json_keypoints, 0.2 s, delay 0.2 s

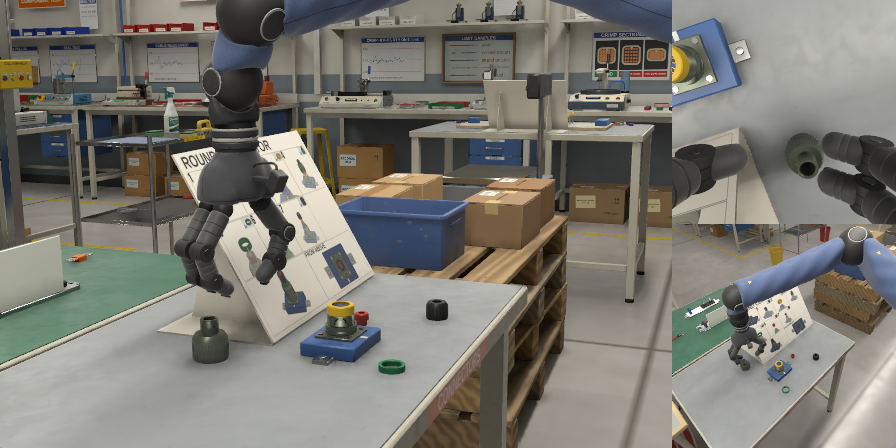R 794 137 955, -1 0 -100, 21 98 0, 55, tips 0 -39 164, 15 38 166, -15 38 165. Camera 80 1022 1246, 53 -83 -19, -84 -54 -2
{"arm": {"points": [795.4, 136.8, 1075.2, 786.7, 100.4, 955.3, 802.3, 173.4, 955.2], "thumb": [0.0, -39.3, 163.9], "index": [15.2, 37.9, 165.6], "middle": [-15.2, 37.9, 165.0]}}

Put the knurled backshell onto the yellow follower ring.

{"arm": {"points": [822.5, 149.8, 1055.8, 793.9, 124.5, 936.0, 848.3, 176.0, 935.6], "thumb": [0.0, -39.3, 163.8], "index": [15.2, 38.2, 164.8], "middle": [-15.2, 38.1, 165.1]}}
